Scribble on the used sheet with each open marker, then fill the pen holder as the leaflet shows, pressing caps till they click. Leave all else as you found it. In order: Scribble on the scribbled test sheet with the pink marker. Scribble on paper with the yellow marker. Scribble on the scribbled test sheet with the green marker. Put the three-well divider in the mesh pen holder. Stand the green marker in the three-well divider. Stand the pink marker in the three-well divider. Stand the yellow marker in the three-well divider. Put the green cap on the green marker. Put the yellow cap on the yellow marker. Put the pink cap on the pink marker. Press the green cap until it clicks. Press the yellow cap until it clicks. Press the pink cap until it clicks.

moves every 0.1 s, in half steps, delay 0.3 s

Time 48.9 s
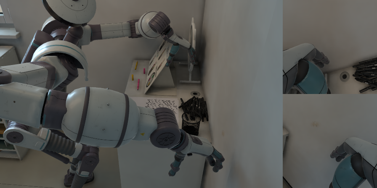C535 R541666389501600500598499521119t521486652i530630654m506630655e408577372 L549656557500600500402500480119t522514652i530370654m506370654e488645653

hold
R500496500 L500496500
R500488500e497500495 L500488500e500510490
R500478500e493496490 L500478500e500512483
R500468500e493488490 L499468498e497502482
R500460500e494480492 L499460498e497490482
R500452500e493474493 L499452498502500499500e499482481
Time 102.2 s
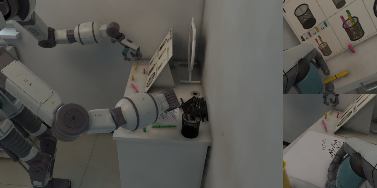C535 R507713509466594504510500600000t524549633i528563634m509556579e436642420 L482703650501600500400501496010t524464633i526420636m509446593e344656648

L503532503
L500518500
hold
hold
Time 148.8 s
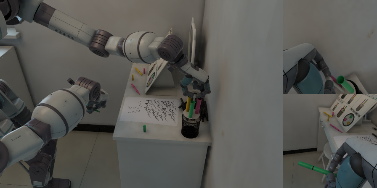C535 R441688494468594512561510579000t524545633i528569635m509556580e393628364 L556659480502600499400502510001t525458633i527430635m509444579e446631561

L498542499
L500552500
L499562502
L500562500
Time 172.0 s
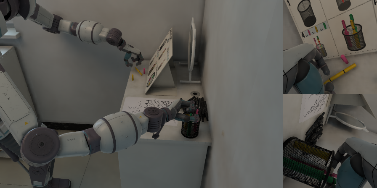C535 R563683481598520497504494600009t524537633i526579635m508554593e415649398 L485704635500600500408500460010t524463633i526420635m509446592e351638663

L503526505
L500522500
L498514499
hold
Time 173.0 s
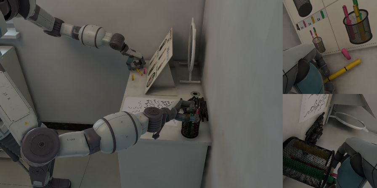C535 R563683481598520497504494600009t524537633i526579635m508554593e415649398 L487712638500600500409500459008t524463633i526422635m509446592e352642660

Lt500497500i501504501
Lt500497500i500504501
Lt500496500i500505501
Lt500500499i500502500
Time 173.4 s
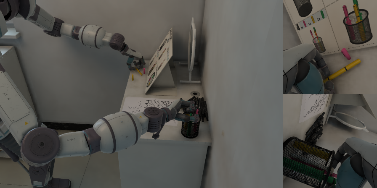C535 R563683481598520497504494600009t524537633i526579635m508554593e415649398 L487712638500600500409500459001t524458634i527427635m509446592e352642660

Lt500499498i500501499
Lt500497497i500502498m500500496
hold
Lm500500496
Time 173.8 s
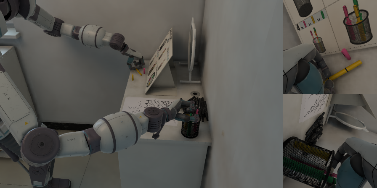C535 R563683481598520497504494600009t524537633i526579635m508554593e415649398 L487712638500600500409500459000t524457634i527430635m509446592e352642660

Lt501497500m500500496
Lm500500496
Lm500500496
Li501503500m500500496
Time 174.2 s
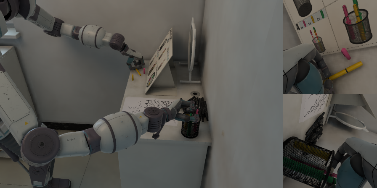C535 R563683481598520497504494600009t524537633i526579635m508554593e415649398 L487712638500600500409500459000t524456632i527430634m509446587e352642660

R500496500
R500476500 L500494500m500499497
R499452502t500498500i499502500 L500484500t500496499i500503499
R487438501502500507500 L502466501
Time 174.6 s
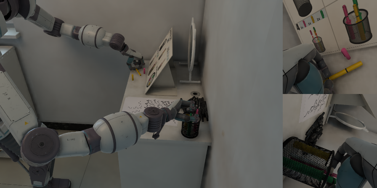C535 R563683481598520497504494600009t524537633i526579635m508554593e415649397 L487712638500600500409500459000t524456633i528430635m509446583e352642660

R467440499504502514500e536384427 L502452499500502500500i500504498m500500499e503474518
R443452496506504523500e531368422 L507442483505506497500e508476517
R424468497508504529500e521370427 L512438464508512494500
R414478494511506534500 L520442439514518489500
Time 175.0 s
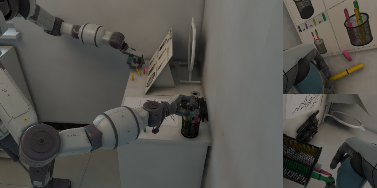C535 R560671481597524496506493600012t524535633i526581635m508554593e421633386 L487706638500600500409500460000t524455633i527430635m509445580e352638662

R415476492510506536500 L529440423517524486500
R412488493510506536500 L532446411517526484500
R414498496510506536500 L534446412518526482500
R413518498510506536500 L531448413520526483500
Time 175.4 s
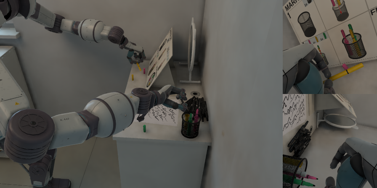C535 R542665480589546494513488598012t524535633i526581635m508554593e423608372 L492692626508599509404511472000t524455633i527431635m509445580e356638662

R416530496510506536500 L531444413520528483500e538512484
R420550496511506534500 L531448413519528485500e540510483
R428558498510506532500 L533446414517526484500e542512479
R430570496508504529500 L531448413517526484500
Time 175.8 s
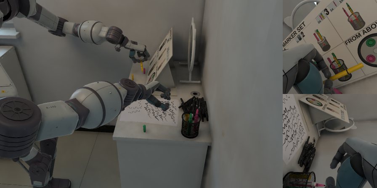C535 R525668479576565494520485597012t524535633i526581635m508554593e420597366 L498682610522596519403524491000t524455633i527431635m509445580e363642658

R432572497509504528500e491506495 L531450415520528483500
R432572499509506528500 L531450415518528482500
R436568498509504528500 L530452417518526482500
R447558497506504523500 L530460417517526484500
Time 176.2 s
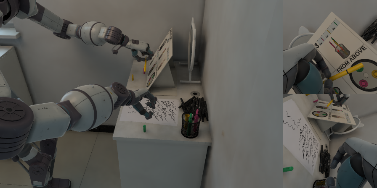C535 R506684478557582497529483594012t524535633i526581635m508554593e417598364 L507668589540587528409536519000t524455633i527431635m509445580e373645653

R461542497506504516500 L532464418517528484500e546502478
R477524500504502509500 L532470418520528483500e546498478
L530476417518528482500e545502475
R500500500 L532480420518528482500e541502472
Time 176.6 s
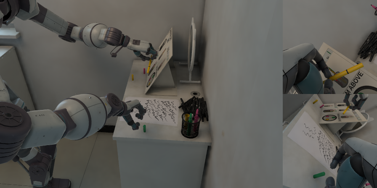C535 R493697478543590500535483592012t524535633i526581635m508554593e414601363 L515658571556577530420543542000t524455633i527431635m509445580e383647647

L532486420517528484500e541502472
L532490420517526484500e543498473
L530500417517528484500
L532502420518528482500
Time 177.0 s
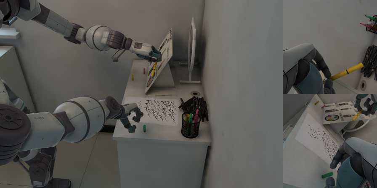C535 R493698478542591500535484592012t524535633i526581635m508554593e414601363 L523652552571565527436544563000t524455633i527431635m509445580e393647641

L534506420518528482500
L532512420517528484500
L533514422519528485500
L533516422519528485500
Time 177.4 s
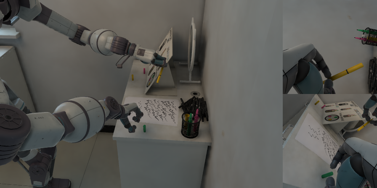C535 R492698478542591500535484592012t524535633i526581635m508554593e414601363 L529652536582553521453541578000t524455633i527431635m509445580e402648634

L533518422517528484500e548482470
L533518422517528484500
L535516423519528485500
L535516423519528485500
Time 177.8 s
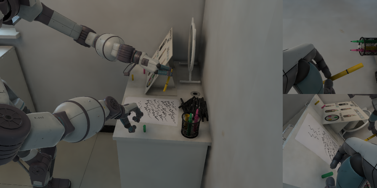C535 R492698478542591500535484592012t524535633i526581635m508554593e414601363 L537654518591539511475533591000t524455633i527431635m509445580e413645626

L535516423517528484500
L534516425518528487500
L534516426518526487500
L530512440513522489500
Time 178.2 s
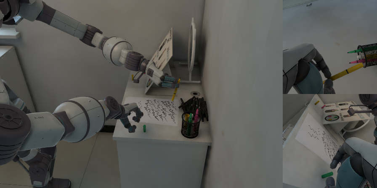C535 R492698478542591500535484592012t524535633i526581635m508554593e414601363 L545656500596526497498521598000t524455633i527431635m509445580e424641617

L522512454510518493500
L513502477507510496500
hold
L499502502
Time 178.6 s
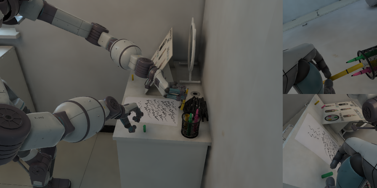C535 R492698477542591500535484592012t524535633i526581635m508554593e414601363 L551659484597518482517508598000t524455633i527431635m509445580e434635608

hold
hold
L502502501495500494500
L503510505493500488500
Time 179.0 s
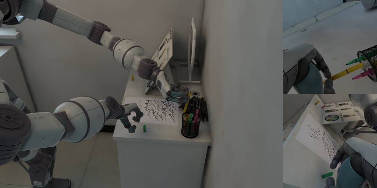C535 R492698478542591500535484592012t524535633i526581635m508554593e414601363 L552659482596517480519505598000t524455633i527431635m509445580e435633607

L502518507494498486500
L504516507494498486500
L502522507496498491500
L499530504
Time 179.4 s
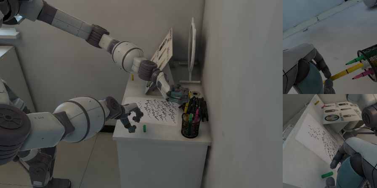C535 R492698478542591500535484592012t524535633i526581635m508554593e414601363 L553660483597511479520507598000t524455633i527431635m509445580e429644603

L498538499
L500550500
L499558498
L500558500
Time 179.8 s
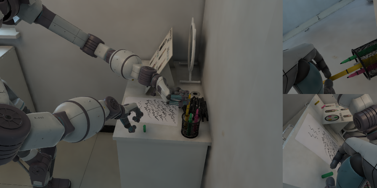C535 R492698478542591500535484592012t524535633i526581635m508554593e414601363 L553666484598506480519508598000t524455633i527431635m509445580e423652598

L498550499
L500536500
L500518500
hold
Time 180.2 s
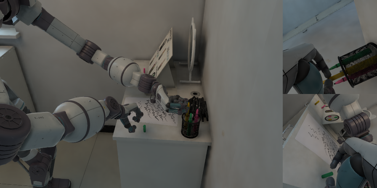C535 R492698478542591500535484592012t524535633i526581635m508554593e414601363 L553677484598506480519509598000t524455633i527431635m509445580e418659592

L500502500
hold
Lt501498500
Lt500499500i500501499
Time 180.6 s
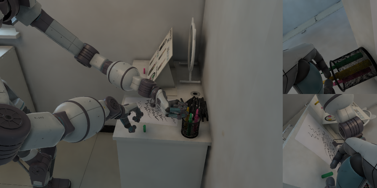C535 R492698478542591500535484592012t524535633i526581635m508554593e414601363 L553681484598506480519508598000t524455633i527431635m509445580e417661590

Lt500501500i500499500
hold
Li500499500
Lt500501500i500499500
